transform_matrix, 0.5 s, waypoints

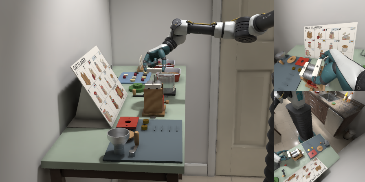R 476 -547 190, 18 68 -71, 97 -25 0, 42, tips 15 7 125, 15 84 125, 7 45 63, -10 43 56, -22 41 51. Base. Camera 728 986 609, -10 -94 -32, -99 12 -4
matrix: 0.176 0.968 0.180 0.476 0.686 -0.251 0.683 -0.547 0.706 0.003 -0.708 0.190; gripper: 0.042; thumb: 0.015 0.007 0.125; index: 0.015 0.084 0.125; middle: 0.007 0.045 0.063; ring: -0.010 0.043 0.056; little: -0.022 0.041 0.051
base: 0.000 0.000 0.000

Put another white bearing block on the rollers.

matrix: 0.180 0.968 0.174 0.477 0.689 -0.251 0.680 -0.545 0.702 -0.003 -0.712 0.176; gripper: 0.027; thumb: 0.016 0.029 0.123; index: 0.017 0.062 0.122; little: -0.021 0.041 0.051
